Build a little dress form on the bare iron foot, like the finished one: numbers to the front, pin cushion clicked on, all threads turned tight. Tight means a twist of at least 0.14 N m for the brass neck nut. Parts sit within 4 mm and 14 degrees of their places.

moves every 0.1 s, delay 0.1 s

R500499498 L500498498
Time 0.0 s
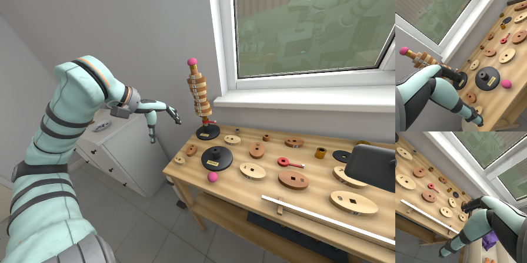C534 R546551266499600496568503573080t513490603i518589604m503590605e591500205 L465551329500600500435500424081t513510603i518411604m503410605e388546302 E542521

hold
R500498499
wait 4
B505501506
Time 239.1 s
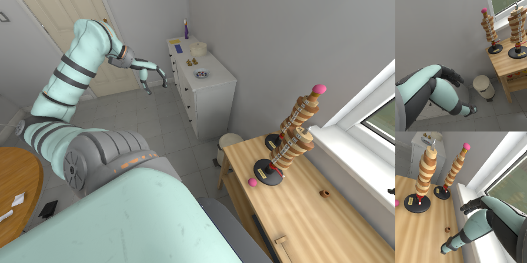C551 R617595261481598507535500594077t512495605i518584605m504584605e613561160 L460569358513598484423500436051t512493604i518429605m503429605e396565307 E551549

B500505538
B500504529
B500503520
B500502511
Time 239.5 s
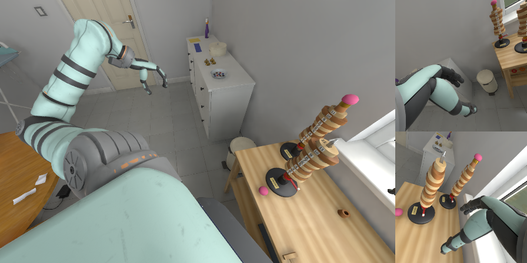C551 R617595261481598507535500594077t512495605i518584605m504584605e613561162 L460569358513598484423500436051t512493604i518429605m503429605e394565306 E551549

hold
hold
hold
E495500
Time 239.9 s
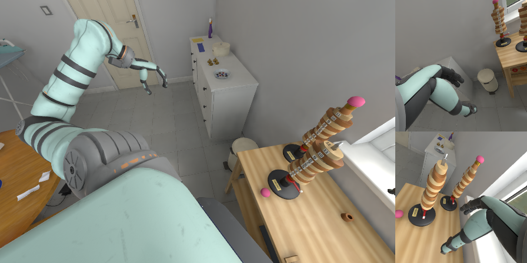C551 R617595261481598507535500594077t512495605i518584605m504584605e614561163 L460569358513598484423500436051t512493604i518429605m503429605e394565306 E551549

E478499
E450498
E418497
E389495
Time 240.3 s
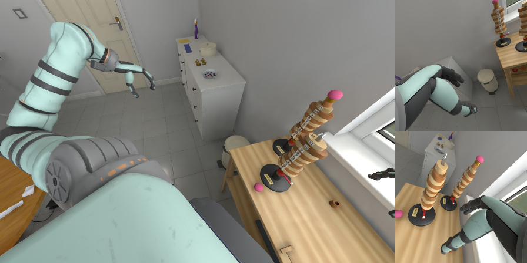C551 R612595276480598505523500597077t512495605i518584605m504584605e621561178 L444569352515598486432500427051t512493604i518429605m503429605e385565292 E543549

E366494
E351493
E344493
E347493
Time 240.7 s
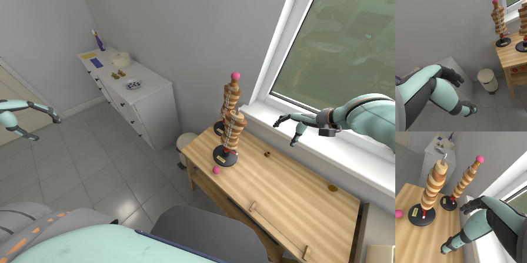C550 R568595329481598493466500594077t512495605i518584605m504584605e630561252 L386569300520598497483500401051t512493604i518429605m503429605e370566218 E510547

E360494
E381495
E409496
E443498
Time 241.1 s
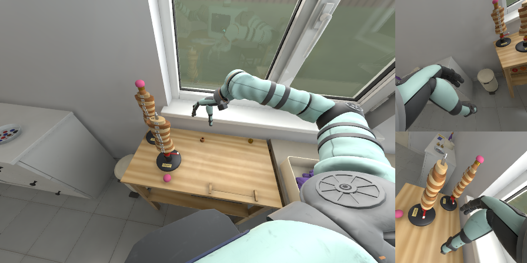C549 R500596350488598483419500558077t512495605i518584605m504584605e594562321 L366570223519598509542500409051t512493604i518429605m503429605e399566146 E476546

hold
hold
hold
hold
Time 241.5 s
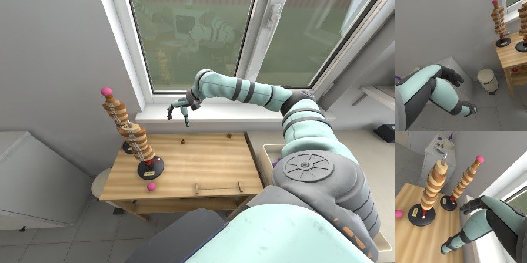C548 R483596349490598482411500546077t512495605i518584605m504584605e580562333 L368570204517598511554500416051t512493604i518429605m503429605e412566133 E468545

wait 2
R501515505i500499500m500499500
R501534511500502500500t500505500i500493500m500494500
R501547516499509501500t500511500i500488500m500488500
R501554519498516502500i500489500m500488500
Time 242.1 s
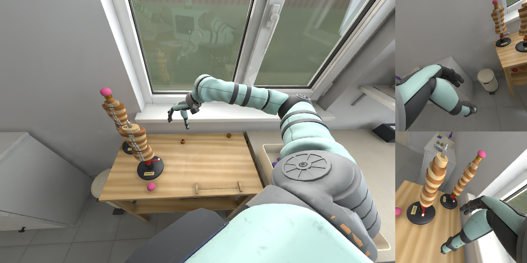C548 R483603351490598482412500547073t512496605i518582606m504583605e580566333 L368570204517598511554500416051t512493604i518429605m503429605e412566133 E467545

R502556521497521503500t500508499i500491500m500489500
R502556522497524503500t500507500i500496500m500495500
R501556524497525503500t500503500i500497500m500497500
R500555525498525504500t500501500i500499500
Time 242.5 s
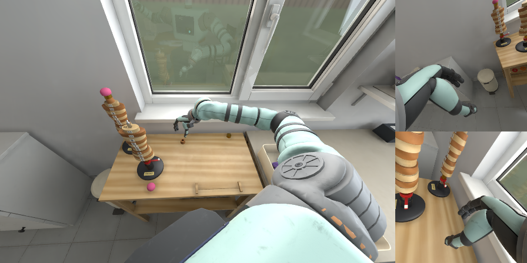C548 R483628360481596481429500570049t512507605i517569606m504569605e578581329 L368570204517598511554500416051t512493604i518429605m503429605e412566132 E467545

R501554526499525504500t501506499i500495499m500497499
R501552526499522504500t500499500i500499500m500499500
R501543522499516503500t500507500i500495500m500497500
R501530516500511502500t500499500i500502500m500501500
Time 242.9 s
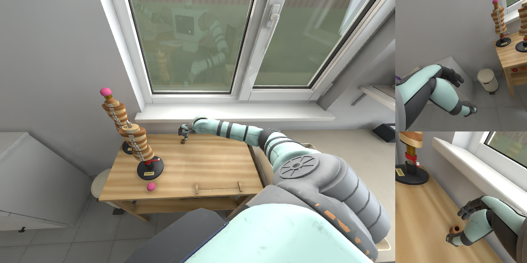C548 R482652372470594485458501591042t513511604i517566605m504567605e570597323 L368570204517598511554500416051t512493604i518429605m503429605e412566132 E467545

R501515509501506501500
R501504503
hold
hold
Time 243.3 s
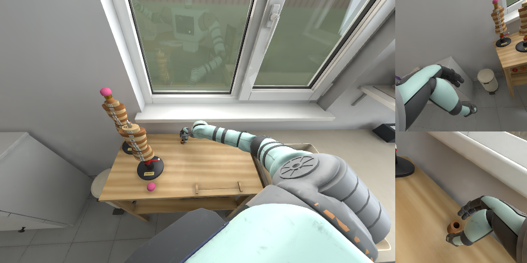C548 R483661377467594488467500594044t513511604i517568605m504568605e565601321 L368570204517598511554500416051t512493604i518429605m503429605e412566132 E467545

hold
hold
R500498501
hold
hold
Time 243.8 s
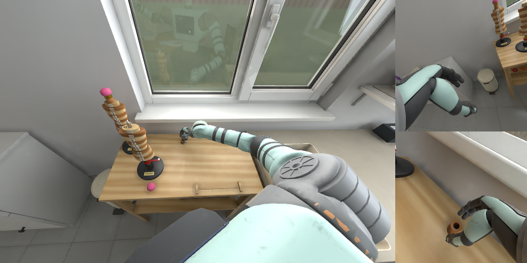C548 R482661377467594489467500594045t513511604i517568605m504568605e565601321 L368570204517598511554500416051t512493604i518429605m503429605e412566132 E467545

R501498500
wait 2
R501503501t500501500i500499500m500499500
R501509502t500503500i500497500m500498500
R501510503t500504500i500498500m500499500
R500509503t500509499i500494500m500498500
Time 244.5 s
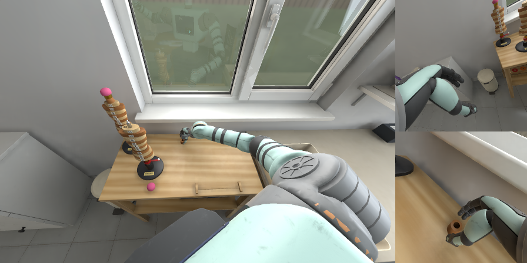C548 R482663377467594489467500594043t513511604i517567605m504567605e564602321 L368570204517598511554500416051t512493604i518429605m503429605e412566133 E467545

R500507502t500504500i500496500m500496500
R501504501t500504500m500498500
R502501501t501510498i500493499m500495499
Rt500499500i500499500m499500500
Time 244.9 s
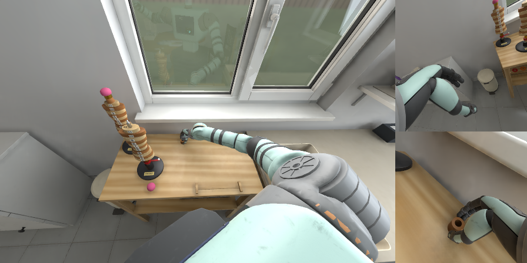C548 R482667379467594489467500594033t513517604i517562605m504564605e562603321 L368570204517598511554500416051t512493604i518429605m503429605e412566132 E467545

Ri500501500m500499500
Rt499496501i500502501m500499501
R500499499m500496500
Rt500499500m500496500
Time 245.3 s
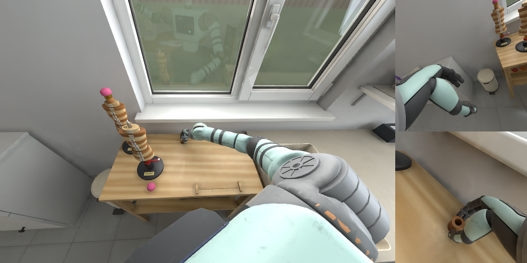C548 R482667379467594489467500594032t513518604i517561605m503563605e562603321 L368570204517598511554500416051t512493604i518429605m503429605e412566132 E467545

R501499500m500495500
Rm500495500
Rm500495500
Rm500495500
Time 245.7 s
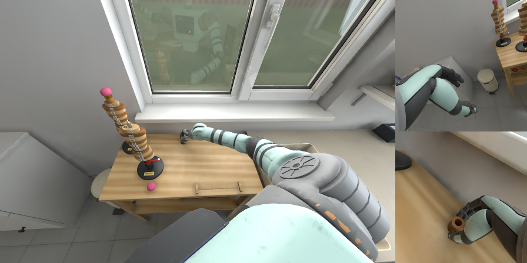C548 R482667379467594489467500594030t513517604i517561606m503557605e561603321 L368570204517598511554500416051t512493604i518429605m503429605e412566132 E467545

Rm500495500
Rm500495500
Rm500495500
Rt500505499i500496499m500500499
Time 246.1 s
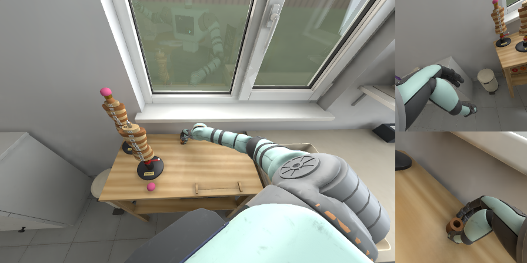C548 R482667379467594489467500594028t513516604i517561606m503552605e561603321 L368570204517598511554500416051t512493604i518429605m503429605e412566132 E467545

Rt501511499i500492499m500499499
hold
Rt500509499i500495499m500496499
Rt500509498i500495498m501493497
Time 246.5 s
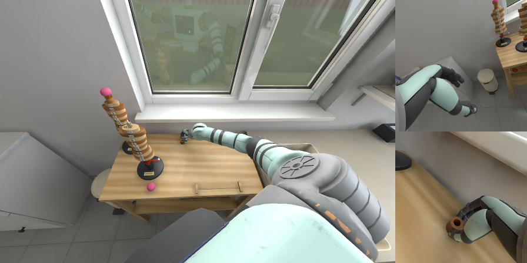C548 R482667379467594489467500594021t513520604i517556605m503553606e561603321 L368570204517598511554500416051t512493604i518429605m503429605e412566133 E467545

Rt500511497i500494498m501492497
Rt500513497i500493498m501492497
R501497499i500494499
R501485495
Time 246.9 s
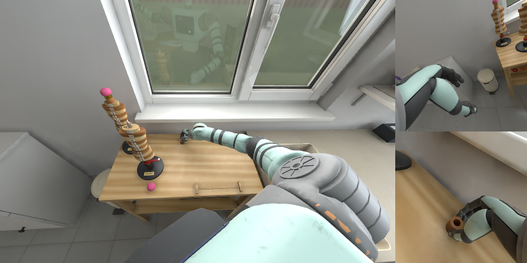C548 R482667379467594489467500594021t514520604i518555604m504553606e561603321 L368570204517598511554500416051t512493604i518429605m503429605e412566132 E467545

R500472490
R497459484t500513497i499493498m500492497
R493451478t500515495i499492497m500492496
R486448472t500517495i499490497m500491496
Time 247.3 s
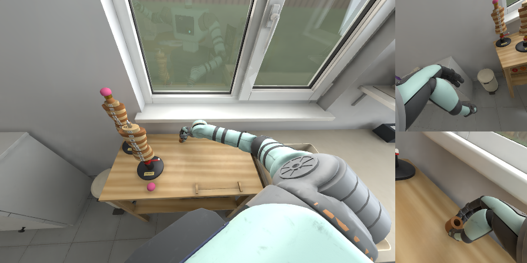C548 R482656375467594489467500594020t513520604i518555605m504552606e567601321 L368570204517598511554500416051t512493604i518429605m503429605e412566132 E467545

R481447469t500518495
R480447471499500500500
R480445475
R482442482e484482518
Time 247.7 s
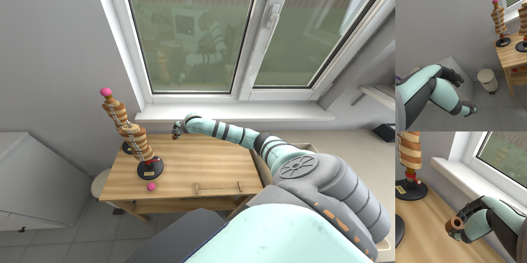C548 R474634362467594489467499595019t513521604i518554605m503551605e568598323 L368570204517598511554500416051t512493604i518429605m503429605e412566133 E467545

R485440488e482476521
R484440488500501500500
R480441485
R476444480t500515496i500492498m501492497
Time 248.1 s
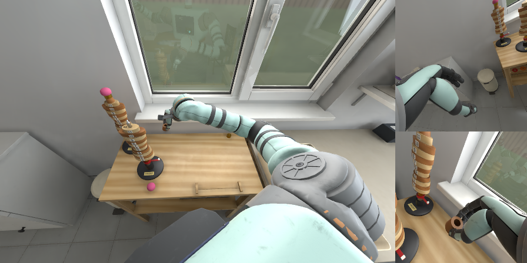C548 R467608356467594490468499595019t513521604i518554605m503551605e560589331 L368570204517598511554500416051t512493604i518429605m503429605e412566132 E467545

R473448475499501500500t500517495i500491497m501491496
R472451473t500515496i500492498m501492497
R472454472t500517495i499491497m500491496
R477463476t500518495i499490497
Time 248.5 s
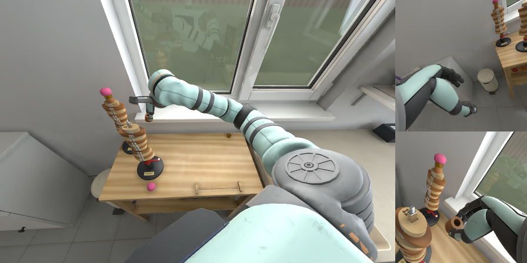C548 R455585346467594490470500595019t513521604i518554605m504551606e544577337 L368570204517598511554500416051t512493604i518429605m503429605e412566132 E467545

R484472482
R492484490
Rt500515496i499492497m501492496
Rt500513497i499494498m501493497
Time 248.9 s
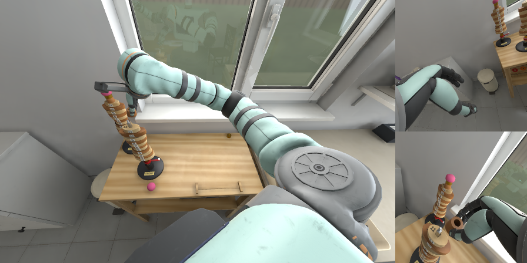C548 R447574338467594489470500595019t513521604i518554605m503551605e533566339 L369570204517598511554500416051t512493604i518429605m503429605e413566133 E467545

Rt500512497
hold
hold
R502499499
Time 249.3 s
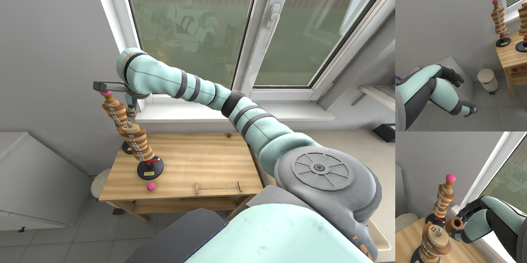C548 R446574338467594489469500595020t512520604i517554605m503551605e533566339 L369570204517598511554500416051t512493604i518429605m503429605e413566132 E467545

hold
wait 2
R498500497502500497500
R494500494504500493500
R491499492505500492500
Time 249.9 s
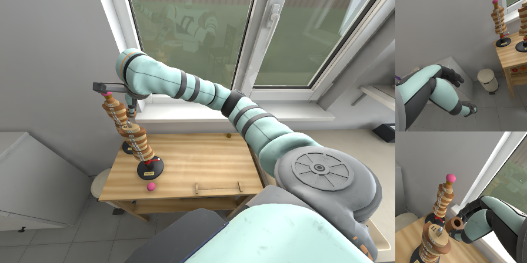C548 R446574337469595490469500595020t512520604i517554605m503551605e531566339 L369570204517598511554500416051t512493604i518429605m503429605e412566132 E467545

R491500492505501492500
R494501494504501494500
R498501497503500497500
R501503499
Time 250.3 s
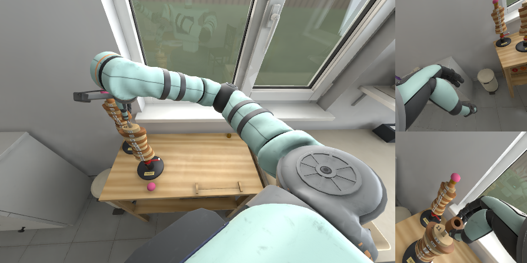C548 R443575335480598497470497595020t512520604i517554605m503551605e524560338 L369570204517598511554500416051t512493604i518429605m503429605e413566133 E467545

R502505499
R501507499500500500500
R501508500
R501510500e500512498
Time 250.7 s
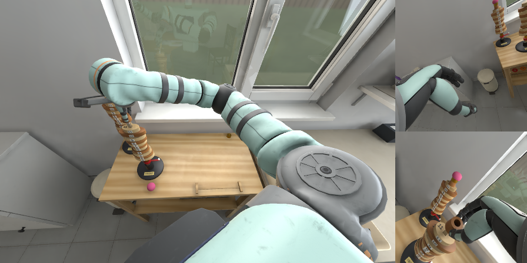C548 R442578334481598498470496595020t512520604i517554605m503551605e523561338 L369570204517598511554500416051t512493604i518429605m503429605e413566132 E467545

R502510499e500512497
R502506499
hold
hold
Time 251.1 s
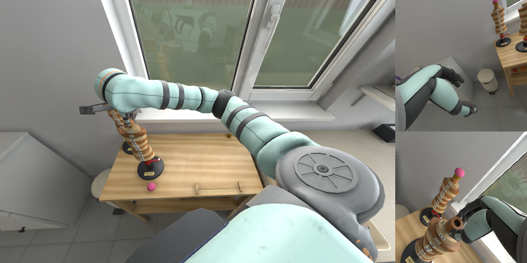C548 R442582334481598499470496595020t512520604i517554605m503551605e524565337 L369570204517598511554500416051t512493604i518429605m503429605e413567132 E467545

hold
R502505500
R503511500t500509498i500496499m500495498
R503508499t500503499i500499499m500498499
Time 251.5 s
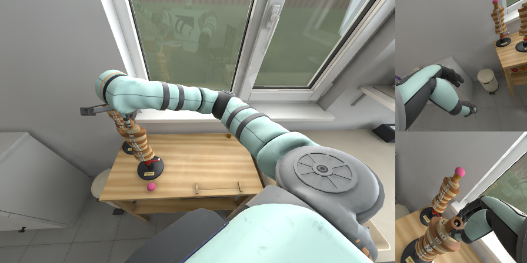C548 R442584334481598499470496595020t512520604i517554605m503551605e524566337 L369570204517598511554500416051t512493604i518429605m503429605e413567133 E467545

Rt500499500i500501500m500501500
Rt500499500i500501500m500502500
Rt500498500i500502500m500502500
R501499500t500498500i500502500m500503500
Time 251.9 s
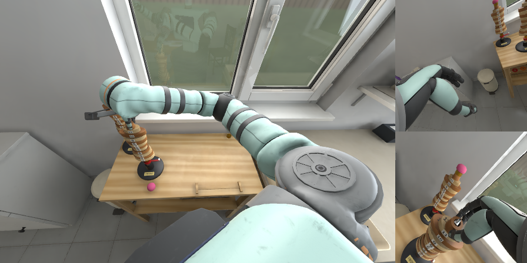C548 R443586334481598499470496595023t513519604i518556605m503553605e525568337 L369570204517598511554500416051t512493604i518429605m503429605e413567133 E467545

Rt500495500i500506500m500507500
Rt500490500i500511501m500515500
Rt500493500
Ri500506500
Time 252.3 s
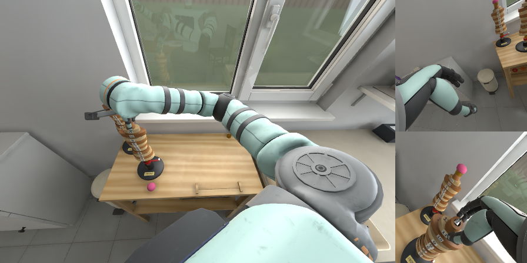C548 R442586334481598499470496595039t512512604i518564605m503563606e525568337 L369570204517598511554500416051t512493604i518429605m503429605e413567133 E467545

hold
hold
Ri500501500
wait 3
R508488502
R517479506
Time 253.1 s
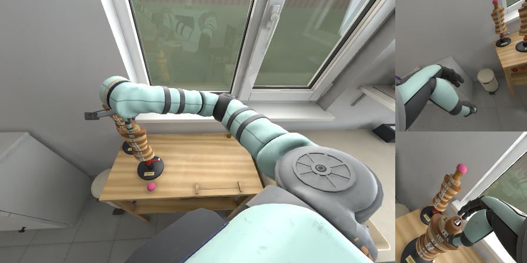C548 R442586334481598499470496595046t512510604i518569605m503569605e525568337 L369570204517598511554500416051t512493604i518429605m503429605e413567133 E467545

R531490513
R544508519e543513506
R549520522e551523501
R549526523e552525495
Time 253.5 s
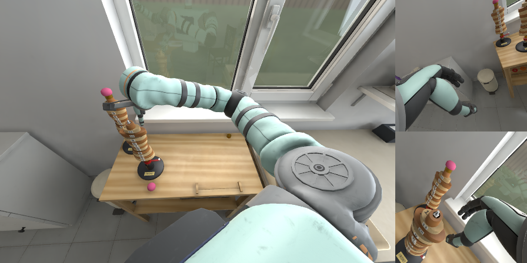C548 R455583340481598499470495595046t512510604i518569605m503569605e538568340 L369570204517598511554500416051t512493604i518429605m503429605e413566133 E467545

R548529522
R547532521
R546533520
R545534519500501499500
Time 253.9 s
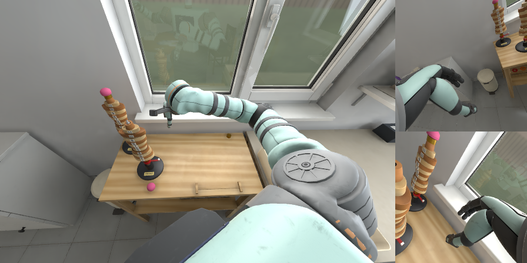C548 R475596349481598498470496595046t512510604i518569605m503569605e562578336 L368570204517598511554500416051t512493604i518429605m503429605e412566132 E467545

R545536517500506500500
R544537515499511500500
R543539513499515500500
R542540512500518501500
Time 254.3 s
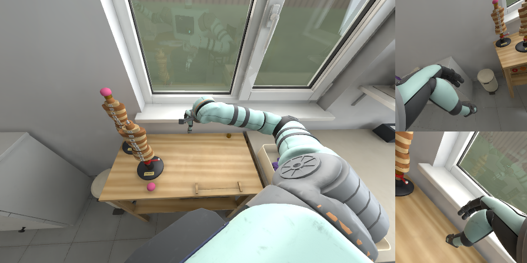C548 R497615358481598499481497598046t512510604i518569605m503569605e585584324 L368570204517598511554500416051t512493604i518429605m503429605e412566133 E467545

R542540514500520501500
R543539516499521501500
R543535519499521501500
R544533522500521501500
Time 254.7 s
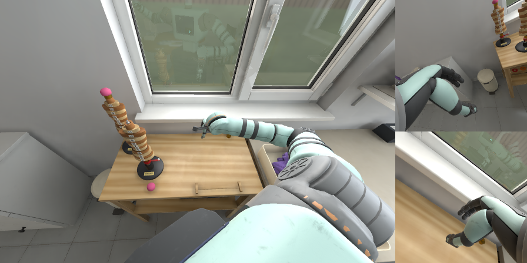C548 R513631364479598504507498600046t512510604i518569605m503569605e592587317 L368570204517598511554500416051t512493604i518429605m503429605e412566133 E467545

R544532524500521501500
R544531525500521501500
R544530526500521501500
R544529527500520501500
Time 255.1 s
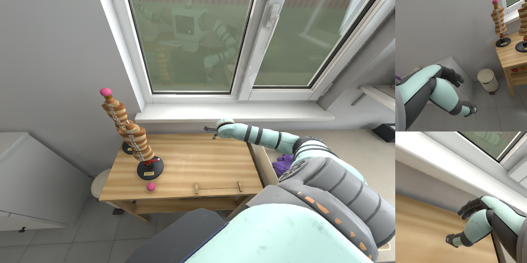C548 R533646374480597509537499593046t512510604i518569605m503569605e596591310 L368570204517598511554500416051t512493604i518429605m503429605e412566133 E467545

R543528526500518501500e496506499
R542527525501515501500e495504501
R535521522501511501500
R525515516500507500500
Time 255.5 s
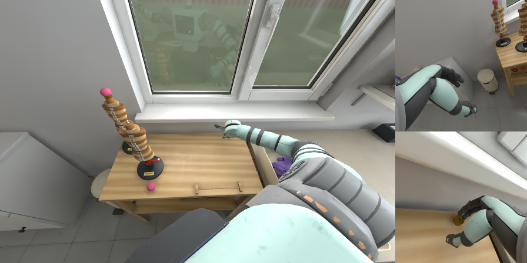C548 R552659386481597514560500580046t512510604i518569605m503569605e595593309 L368570204517598511554500416051t512493604i518429605m503429605e412566133 E467545

R512507509
R503501503
hold
hold
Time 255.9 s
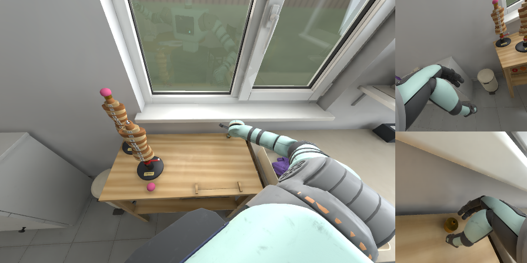C548 R559663390482597515565500576046t512510604i518569605m503569605e593594310 L368570204517598511554500416051t512493604i518429605m503429605e412567132 E467545

hold
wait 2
R499499501
hold
hold
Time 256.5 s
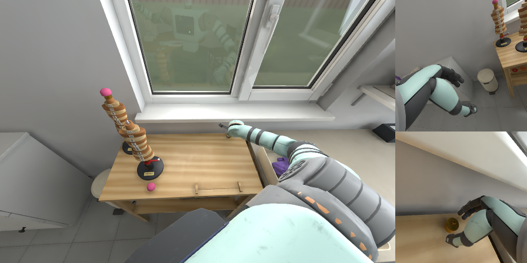C548 R558663391482597516565500576046t512510604i518569605m503569605e593595310 L368570204517598511554500416051t512493604i518429605m503429605e412567133 E467545

hold
R500503501t500501500i500499500m500499500
R499508503t500503500i500497500m500497500
R499507503t500505500m501498500
R500504503t500502500m500498500
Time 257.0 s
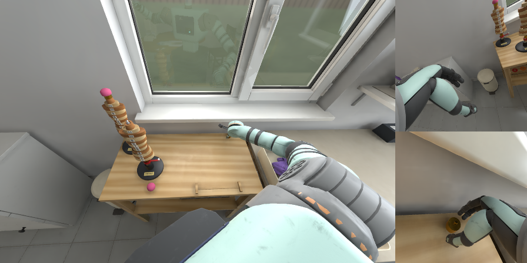C548 R558666391482597515565500576044t512510604i518568605m503568606e591596310 L368570204517598511554500416051t512493604i518429605m503429605e412567133 E467545

R501504502
R500504501t501506500i500496500m500497500
Rt500502500i500498500
Rt500503500i500498500
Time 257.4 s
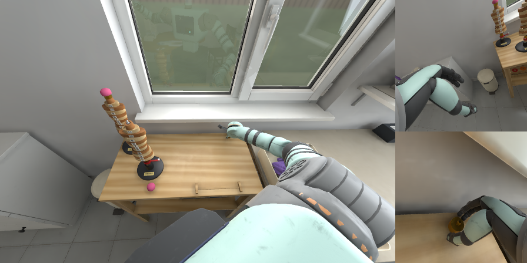C548 R558668392482597515565500576039t513514604i518565605m503565606e590597311 L368570204517598511554500416051t512493604i518429605m503429605e412567133 E467545

Rt500508499i500494499m500496499
R501499500t501513498i500491499m500495499
Rt500500501i500499500m500498500
Rt500496501m500496501
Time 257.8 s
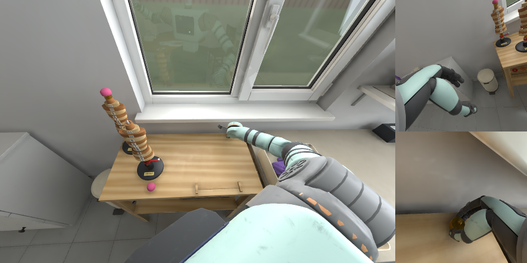C548 R558668393482597516565500576025t513522604i518560605m503560605e590597311 L368570204517598511554500416051t512493604i518429605m503429605e412567133 E467545

Rm500496500
Rm500495500
R500499500m500494500
Rm500495500
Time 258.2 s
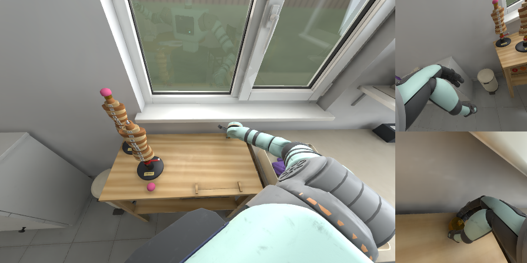C548 R558668393482597516565500576028t513518605i518561605m503557605e590597311 L368570204517598511554500416051t512493604i518429605m503429605e412567133 E467545

Rt500504499i500499500m500499499
Rt500512498i500495499m500499499
Rt501518496i500491498m500497498
Ri500491498m500495498
Rt501515496i500492498m501491497
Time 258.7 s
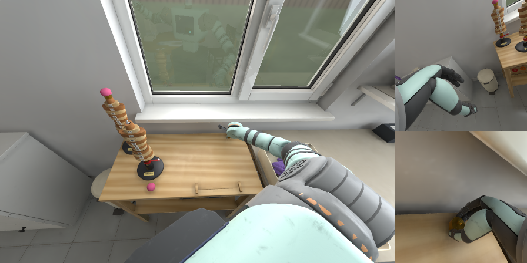C548 R558668393482597516565500576023t513521604i518558604m503556605e590597311 L368570204517598511554500416051t512493604i518429605m503429605e412567133 E467545

Rt500514496
Rt500509498i499496499m500493498
Rm500493498
hold
